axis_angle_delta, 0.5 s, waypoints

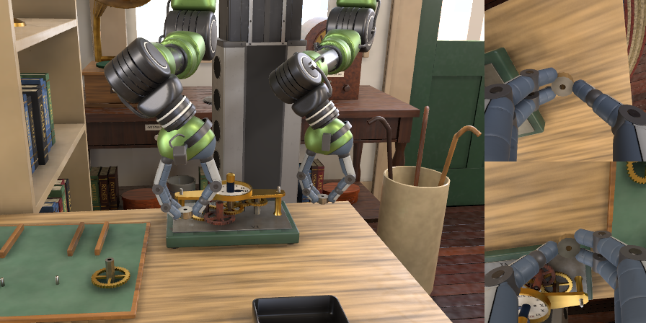R 509 -371 98, 0 0 -100, -28 -96 0, 17, tips 0 -16 145, 12 18 147, -12 18 146. L 445 -79 60, 0 0 -100, 59 81 0, 16, tips 0 16 144, 12 -17 146, -12 -17 147. Base. Camera 1266 -558 441, -89 33 -32, 34 94 2

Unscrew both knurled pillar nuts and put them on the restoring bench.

right position: 1.2 -0.2 -7.6; rotation: -0.05 -0.09 0.99 5.3; gripper: 0.2; thumb: 0.0 0.7 -0.2; index: 0.0 -0.8 -0.3; middle: 0.0 -0.4 -0.1
left position: -0.1 0.0 -3.9; rotation: -0.26 -0.24 -0.94 0.4; gripper: 0.1; thumb: 0.0 -0.6 -0.2; index: 0.0 0.5 -0.2; middle: 0.0 0.7 -0.2
base: 0.0 0.0 0.0
